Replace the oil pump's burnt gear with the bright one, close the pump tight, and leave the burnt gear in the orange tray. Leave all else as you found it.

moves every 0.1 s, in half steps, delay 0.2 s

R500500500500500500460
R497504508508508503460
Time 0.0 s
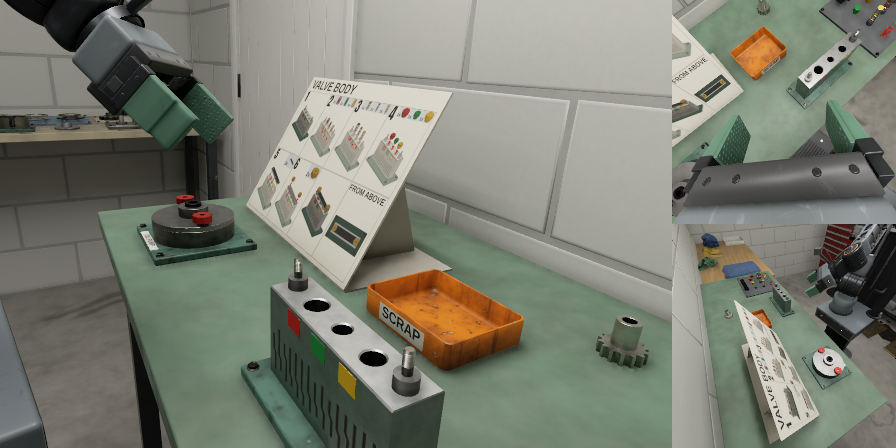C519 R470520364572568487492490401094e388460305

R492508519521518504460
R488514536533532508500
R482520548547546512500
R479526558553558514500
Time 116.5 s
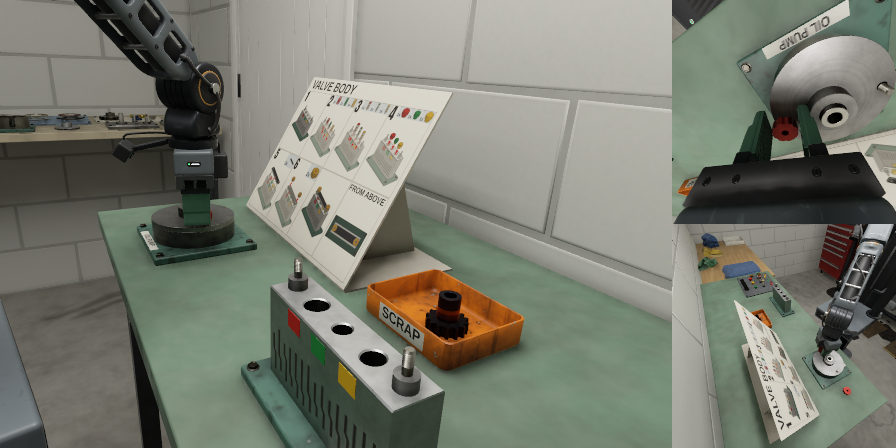C519 R450562423499600500474500596034e420463361

R502498497500442500500
R503500495500412500500
R504500493500390500500
R506500494500382500500
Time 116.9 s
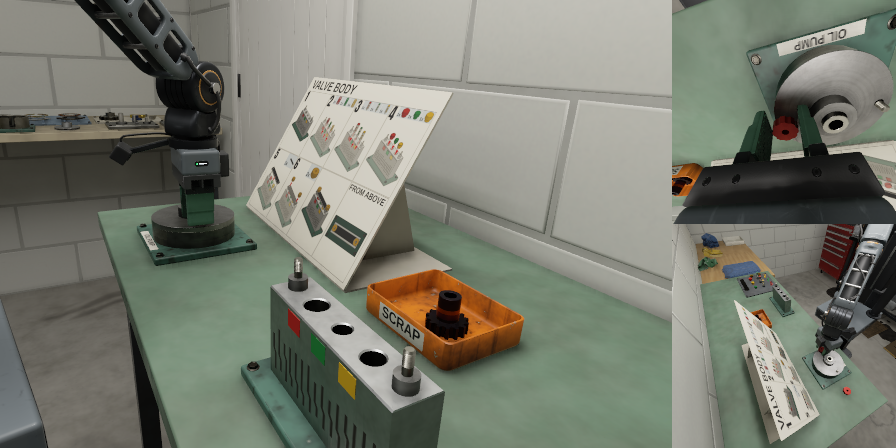C519 R450562423500600500439499579034e420463361

R508498496500380500500
R508500498500378500500
R509500501500378500500
R508500503500380500500
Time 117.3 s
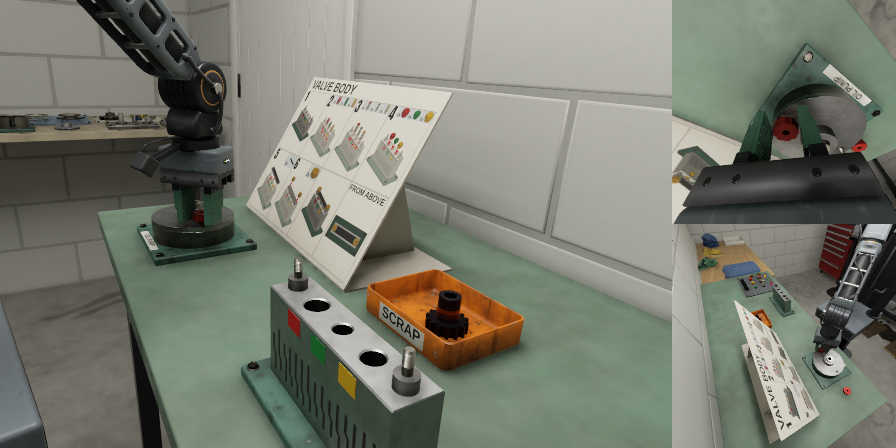C519 R451562422500600501400500502034e420463360

R507498504498380499500
R506498506498380499500
R504500505499378502500
R503500507499378502500
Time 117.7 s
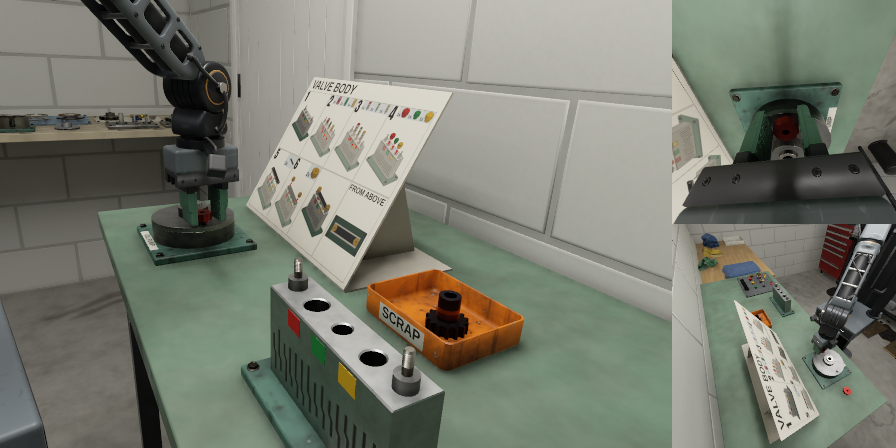C519 R453561423500600500436500424034e421463361

R502500508500380500500
R500500507500380500500
R498500506500382500500
R498498506499400502500
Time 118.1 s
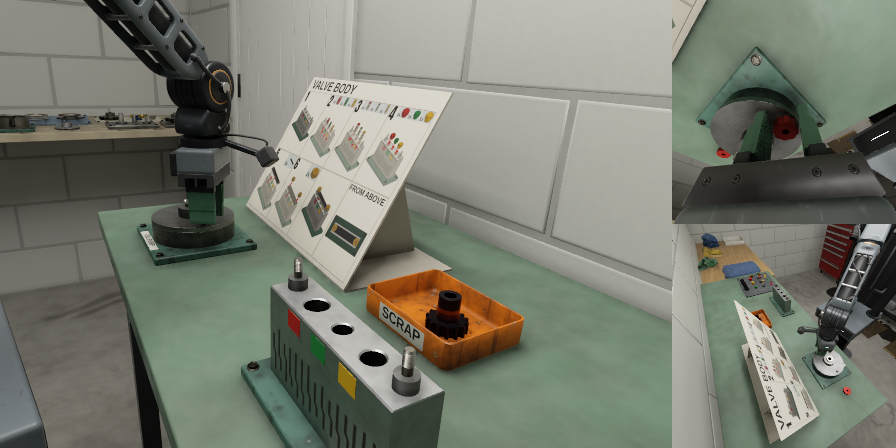C519 R453562424500600500520500402034e421464362

R497500505499424502489
R498500503502456501500
R500500500502482501500
hold
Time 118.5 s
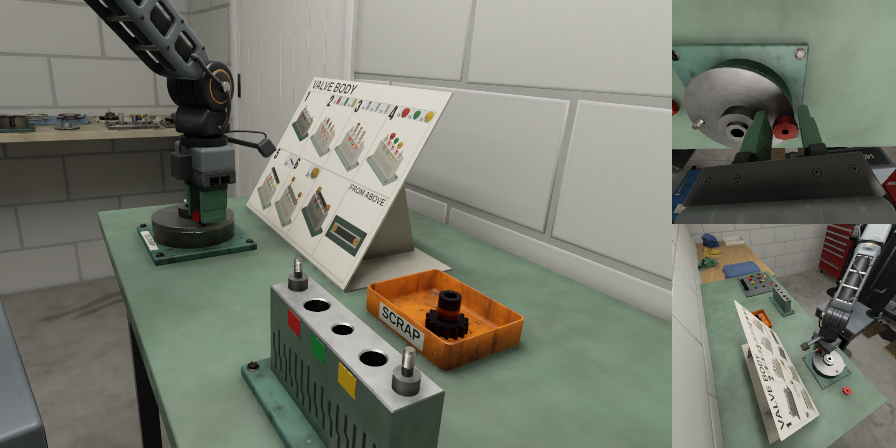C519 R453562425500600500570500428034e421464363

R500500500500506500500
R501500498498530499500
R502500497500558500500
R503500495501588498493
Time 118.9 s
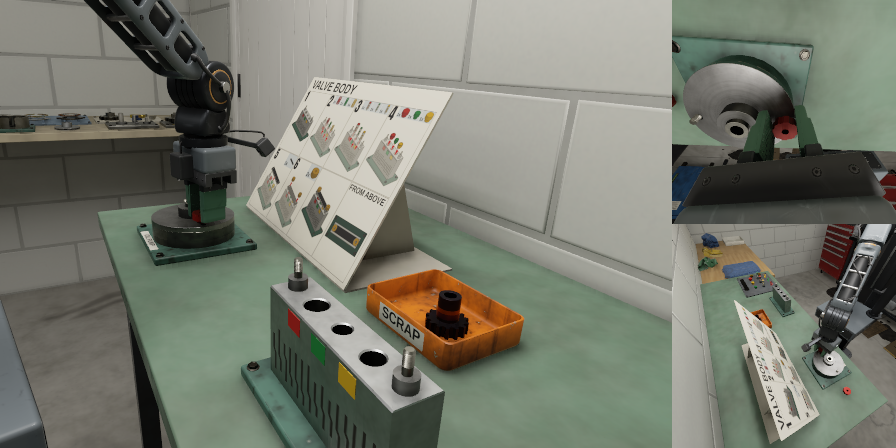C519 R453561425499600500564500424028e421464363

R503500492499610497504
R501500491498618499500
R500500493500620500500
R498500492498620499500
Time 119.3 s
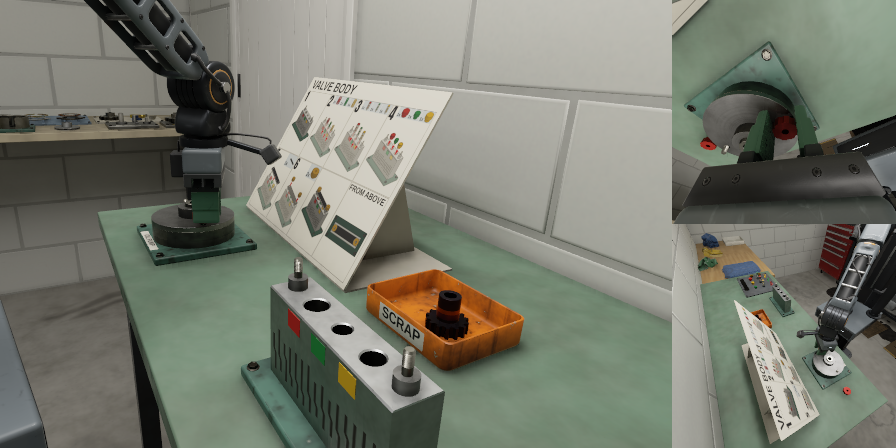C519 R453561424500600500495500400028e421464362

R497500493498620499500
R494500494500622500500
R493500496500622500500
R492500497498620499500
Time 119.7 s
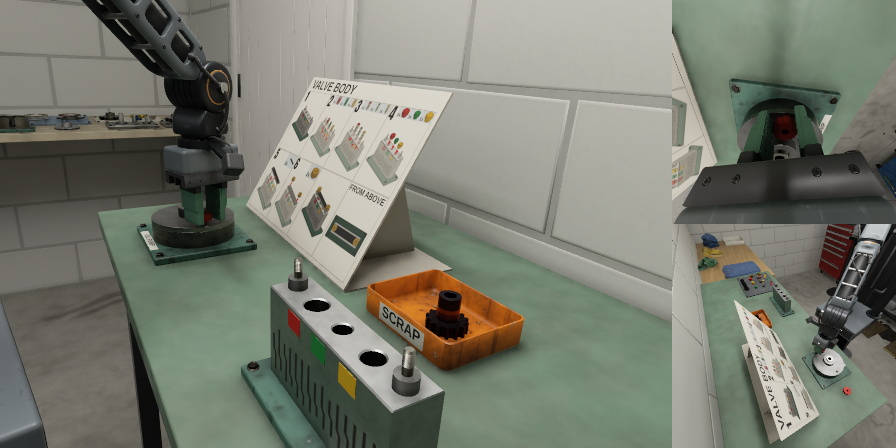C519 R452562422500600500419500441028e421463361

R493500500498620499500
R493500500500622500500
R493500503501622498500
R494500506501620498500
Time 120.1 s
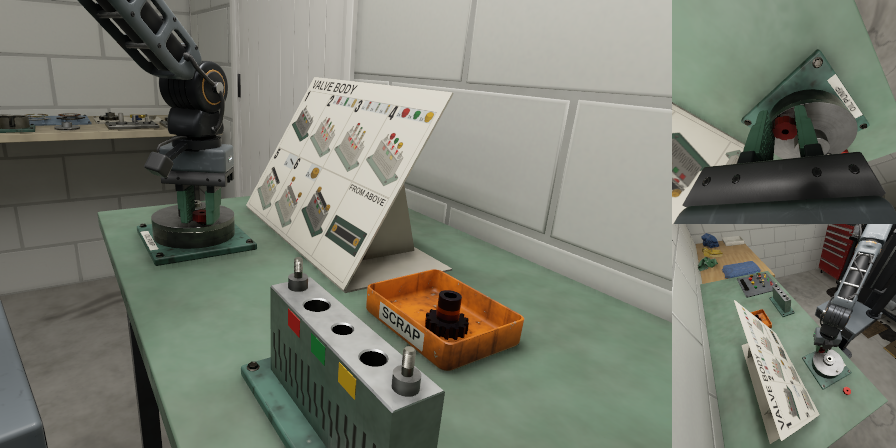C519 R451562422499600500404499527028e420463360

R494500506501616498500
R497500505500600500500
R499500504500578500510
R501500503500546500506
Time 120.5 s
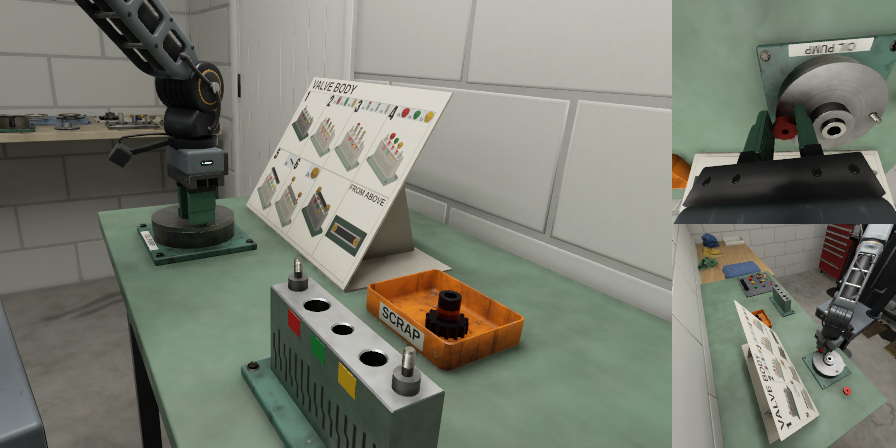C519 R450562423499600500455499589028e420463361

hold
R500500500498504499500
hold
hold
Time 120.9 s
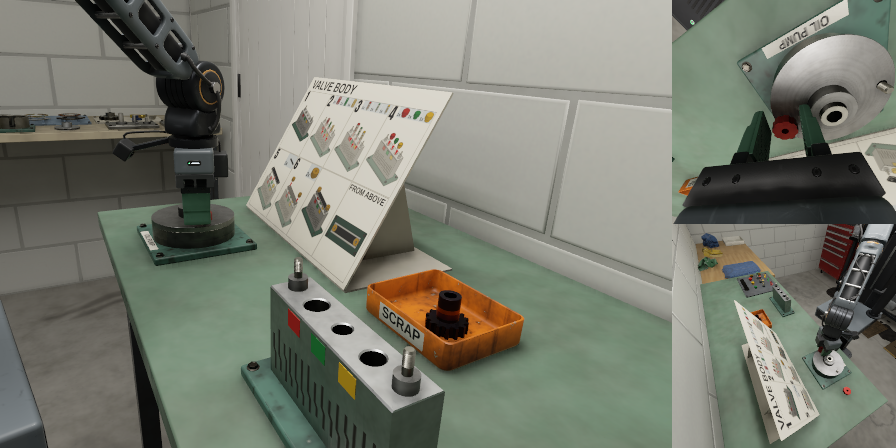C519 R450562423500600500474500597035e420463361

hold
hold
R501500498502470501500
R502500497502438501500
R503500495500410500500
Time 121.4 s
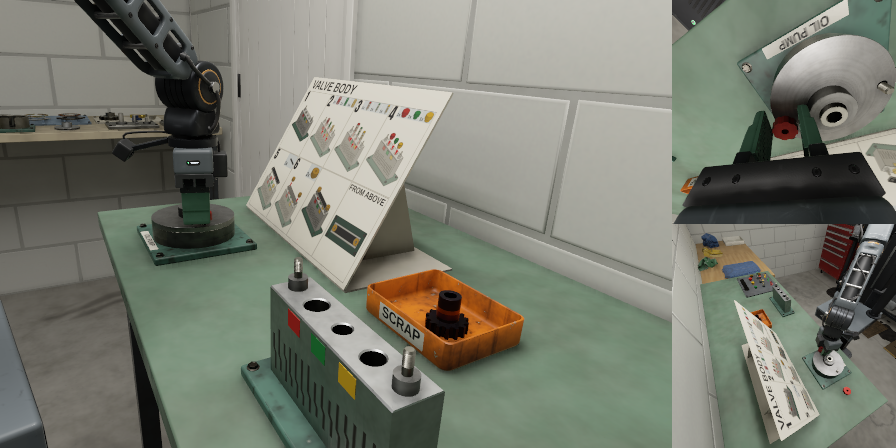C519 R449562423500600500466500594034e420463361

R504500493500392500500
R506500494500382500500
R508498496500380500500
R508500498500378500500
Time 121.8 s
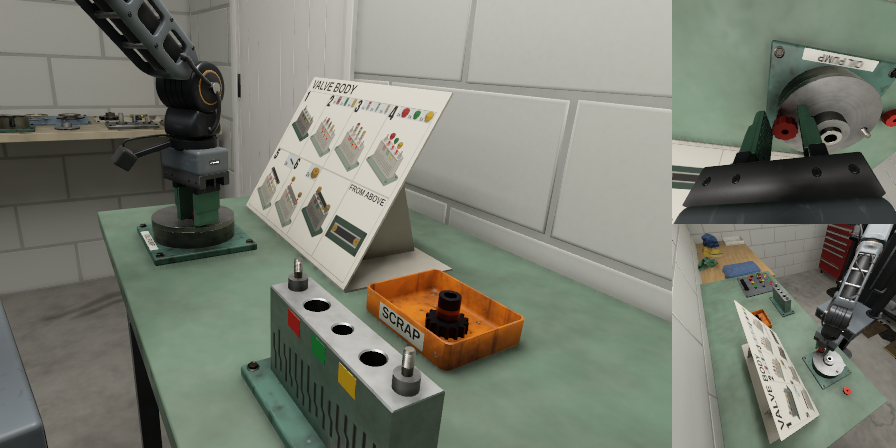C519 R450562422500600500411500546034e420463360

R509500501499378502500
R508500503499380502500
R508500503500380500500
R507500504500380500500
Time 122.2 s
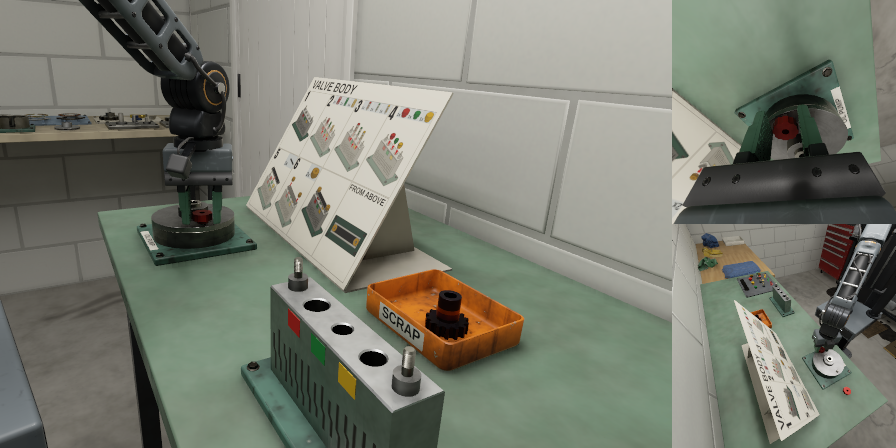C519 R452562422499600500409499459034e421463361

R506500506500378500500
R504500508500378500500
R502500508500380500500
R499500509500380500500
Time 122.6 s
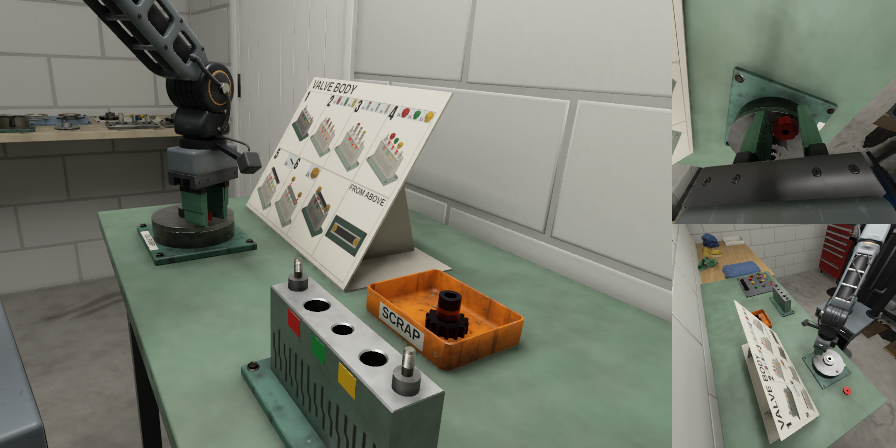C519 R453562423500600500476500403034e421464362

R497500508500382500500
R497500505500400500500
R498500503499424502489
R499500502500456500500
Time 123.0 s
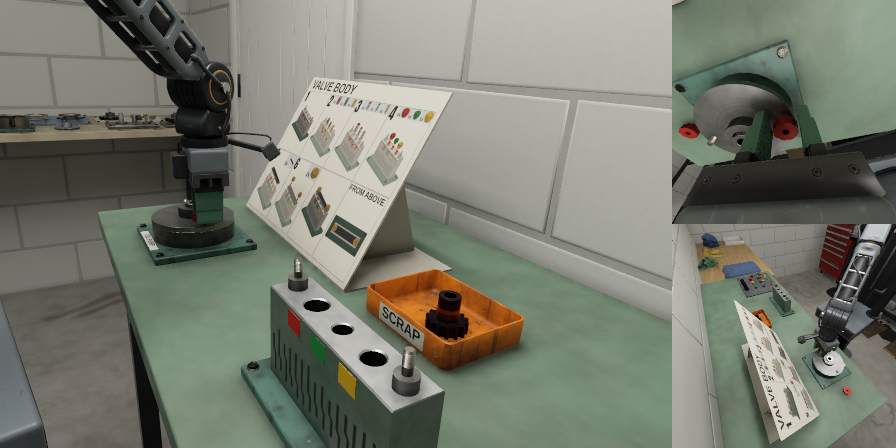C519 R453562425500600500555500417034e421464363

R499500502500482500500
hold
R501498498500506500500
R501498498500530500493
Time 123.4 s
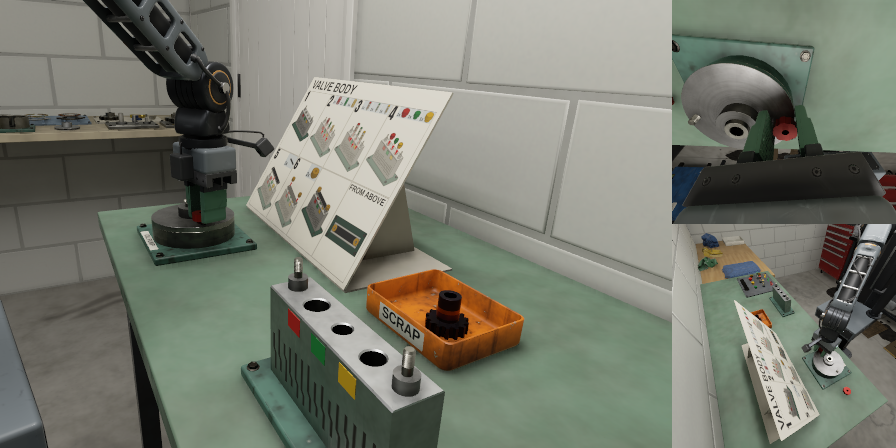C519 R453562425500600500571500430028e421464363

R502498497500558500504
R502498494500588500500
R503498492500610500500
R501498491500618500500
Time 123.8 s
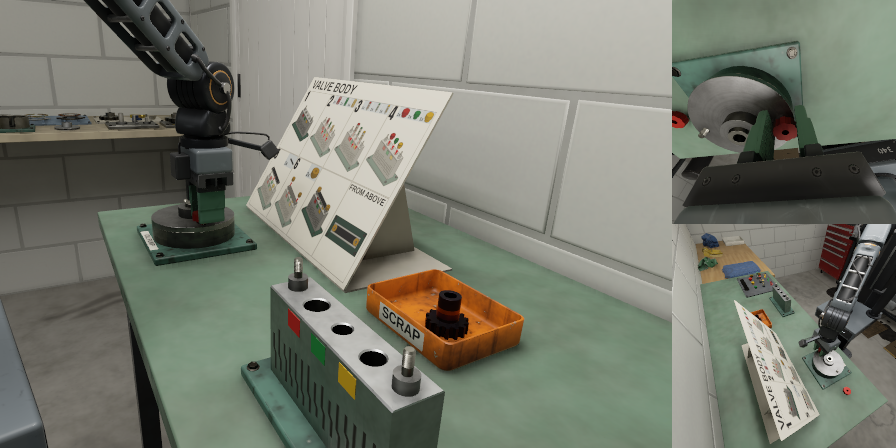C519 R453562425500600500538500408028e421464363

R498498492501620498500
R497498493501620498500
R496498492501622498500
R494498494501622498500
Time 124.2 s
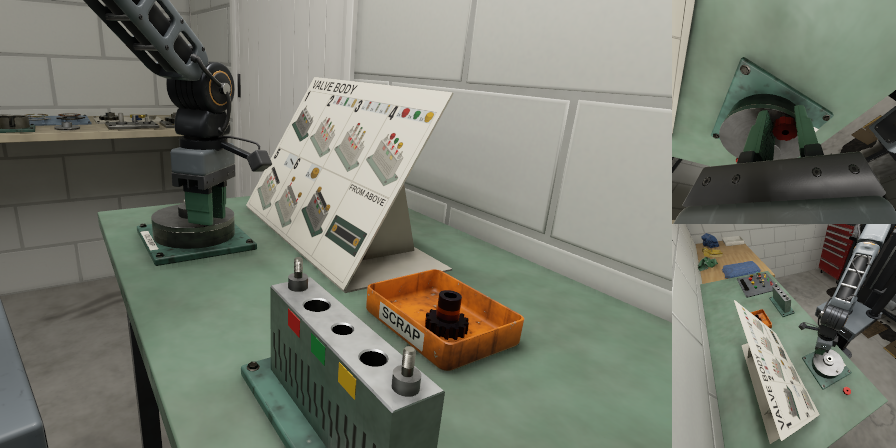C519 R453562423500600500453500412028e421464362

R493498496500620500500
R492498497501620498500
R493498500501620498500
R492498502500622500500
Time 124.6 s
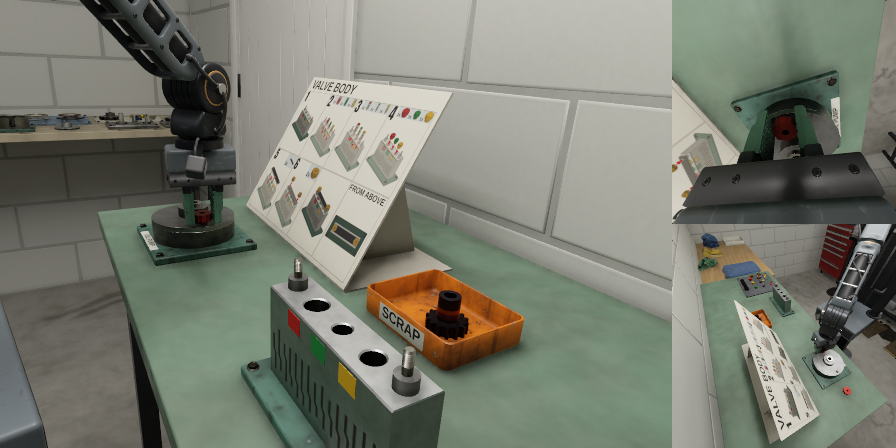C519 R452562422500600500402500482028e420463361

R492498504500622500500
R494498506501620498500
R496498507501616498500
R498498506500600500500
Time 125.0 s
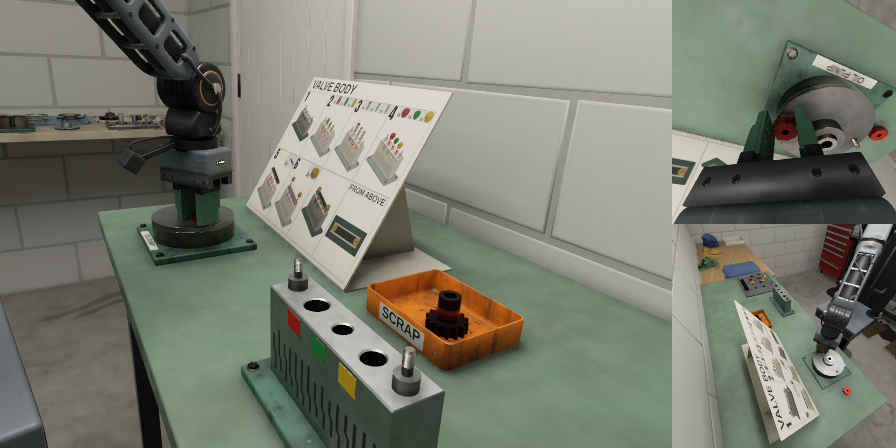C519 R450562422499600500425499566028e420463361

R498498506500578500510
R501498503499544497506
R502498501498518499500
R502498501500504500500
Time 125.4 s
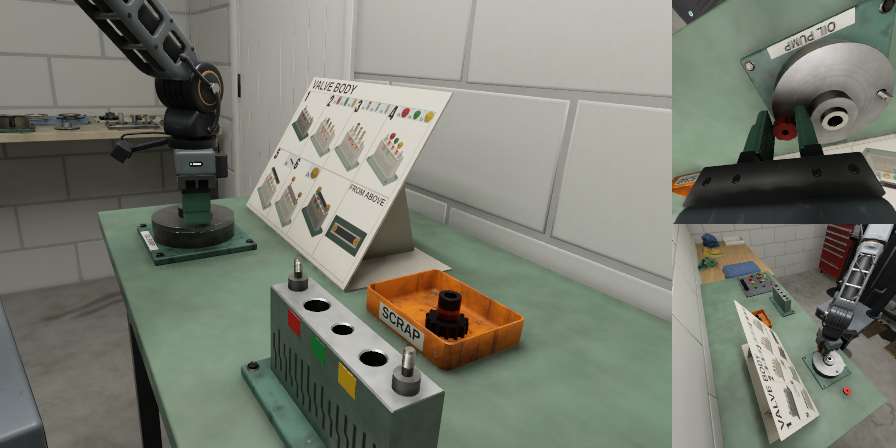C519 R449562423500600500472500596028e420463361

R500502500500496500500
R501502498500470500500
R501502496500442500500
R504500493500412500500
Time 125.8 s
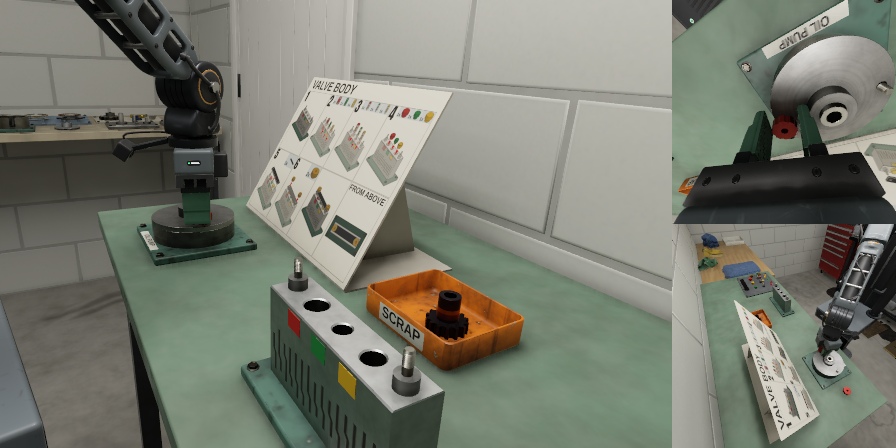C519 R450562423500600500466500594034e420463361

R504498493500390500500
R506500494499382502500
R508500496499380502500
R508500498500378500500
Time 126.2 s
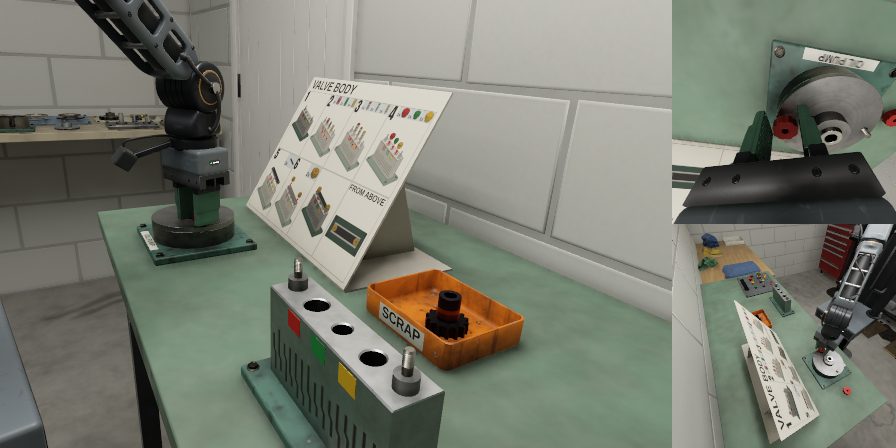C519 R450562422500600500411500546034e420463361

R509500501500378500500
R508500503500380500500
R508500503500380500500
R507500504500380500500
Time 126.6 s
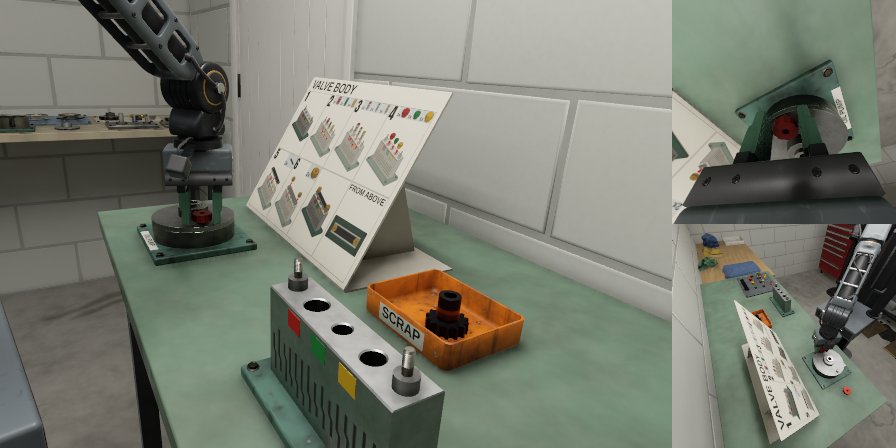C519 R452562422500600500409500459034e421463361

R506500506500378500500
R503500507499378502500
R502498508500380500500
R499500509500380500500
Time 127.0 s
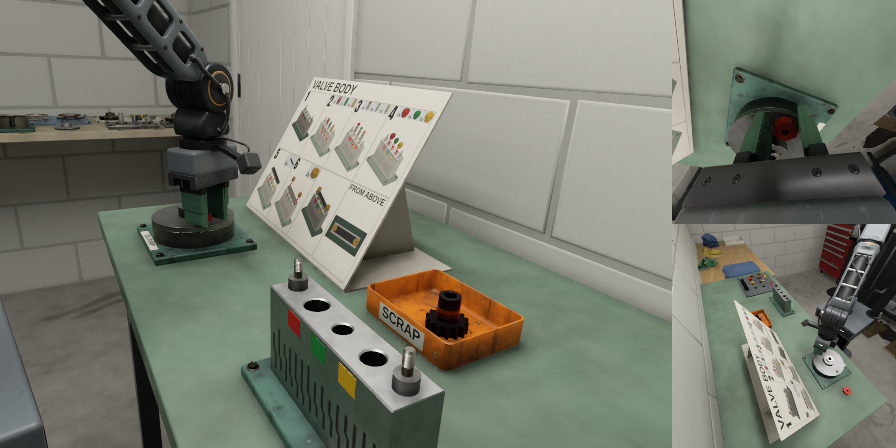C519 R453562423500600500476500403034e421464362

R497500508500382500500
R497500505500400500500
R498500503500424500489
R499500502500456500500
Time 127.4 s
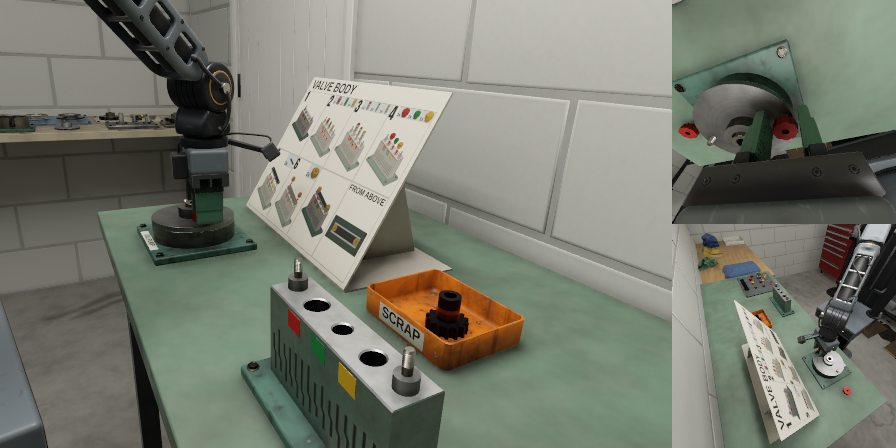C519 R453562425500600500555500417034e421464363

R499500502500482500500
hold
hold
hold
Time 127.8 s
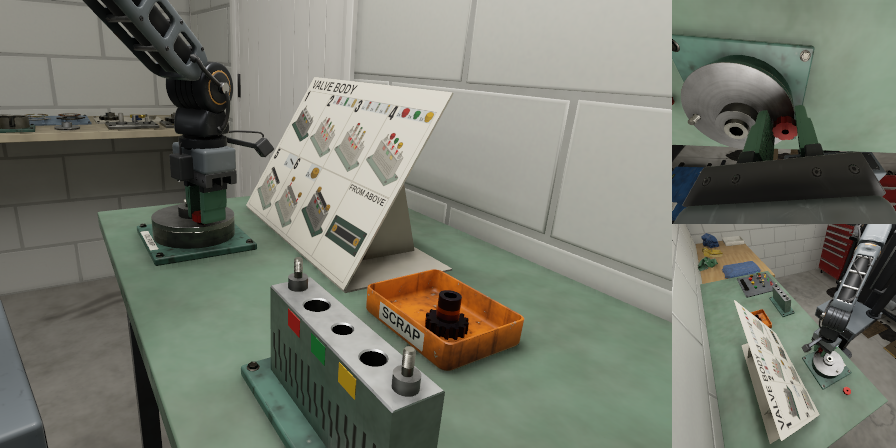C519 R453562425500600500571500430028e421464363

R500500500500500500493
R500500500500500500504
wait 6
R501500498500530500500
R502500497500562500500
R503500495500590500500
R503500492500608500500
R501500491500618500500
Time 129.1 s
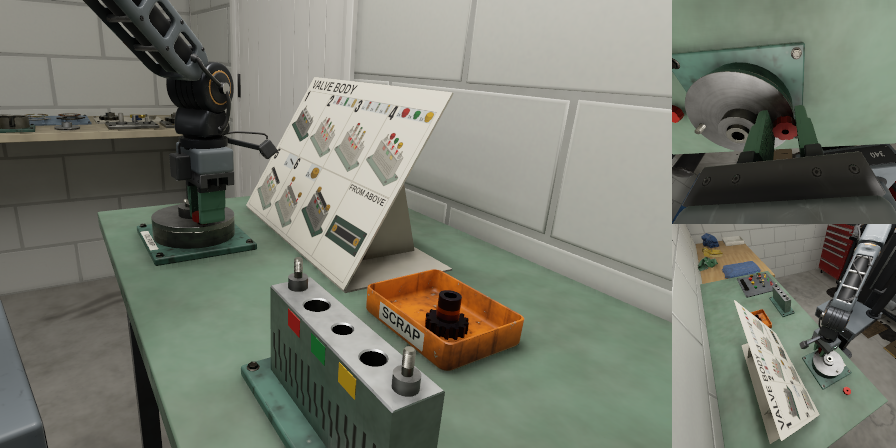C519 R453562425500600500547500412028e421464363

R500500493500620500500
R498500492500622500500
R496500492501622498500
R494500494499620497500
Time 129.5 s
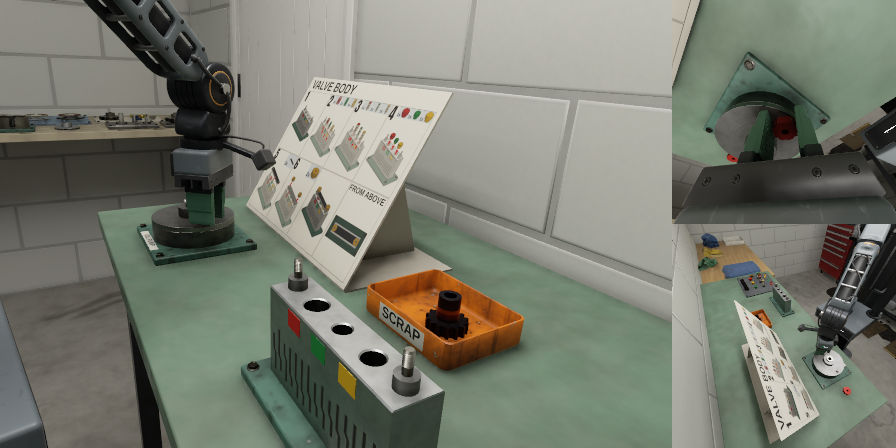C519 R453562423499600500463500407028e421464362

R493500496500620500500
R492500497500622500500
R493500500500622500500
R492500502500620500500
